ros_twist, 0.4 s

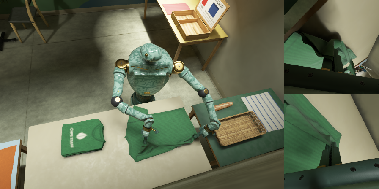R 625 -42 933, 62 -9 -78, 73 -30 62, 3. L 568 429 868, 26 -60 -76, 71 -41 57, 3. Base. Camera 972 -185 2293, -51 9 -86, 4 100 8

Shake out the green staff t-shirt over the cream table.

right_twist: {linear: {x: -0.079, y: -0.016, z: -0.051}, angular: {x: -0.07, y: 0.11, z: -0.07}}
right_gripper: {position: 0.003}
left_twist: {linear: {x: -0.028, y: -0.008, z: -0.016}, angular: {x: 0.11, y: -0.18, z: -0.40}}
left_gripper: {position: 0.003}
cmd_vel: {linear: {x: 0.000, y: 0.000}, angular: {z: 0.000}}
